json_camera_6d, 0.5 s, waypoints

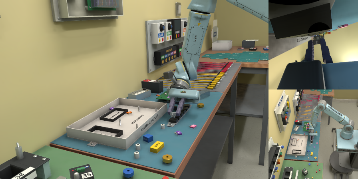R 129 74 857, -37 76 -54, 88 9 -47, 17. Base. Camera 342, -6 -96 -27
{"arm": {"position": [0.129, 0.074, 0.857], "rotation": [0.303, 0.649, 0.698, 0.880, 0.091, -0.466], "gripper": 0.017}, "base": [0.000, 0.000, 0.000]}

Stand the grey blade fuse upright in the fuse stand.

{"arm": {"position": [0.129, 0.082, 0.858], "rotation": [0.304, 0.646, 0.700, 0.881, 0.090, -0.465], "gripper": 0.000}, "base": [0.000, 0.000, 0.000]}
